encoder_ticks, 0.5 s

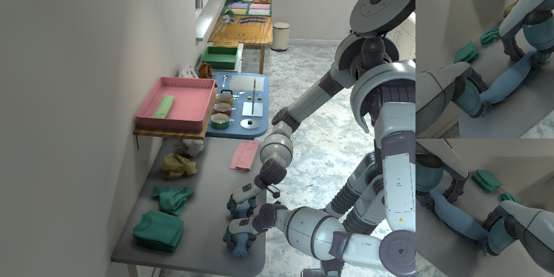R joints 49 14 -81 106 0 -86 73, 488 185 764, 2 -1 -100, 98 18 2, 26, tips 22 34 153, 30 80 155, 6 80 154. L joints 12 68 -36 119 19 -43 51, 485 347 761, 2 1 -100, -99 17 -2, 26, tips 22 -32 153, 30 -78 155, 6 -79 155. Torso joints 535. Base. Camera 456 1285 1892, 13 -82 -56, -99 -15 -1
2608,2206,1124,3251,2050,1069,2877,26,22,34,153,30,80,155,6,80,154,2180,2817,1639,3405,2260,1561,2625,26,22,-32,153,30,-78,155,6,-79,155,535,0,0,2048

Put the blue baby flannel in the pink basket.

2607,2206,1124,3252,2049,1068,2878,22,22,37,153,30,77,155,6,79,155,2176,2819,1640,3406,2258,1562,2627,21,22,-35,153,30,-74,154,6,-76,155,535,0,0,2048
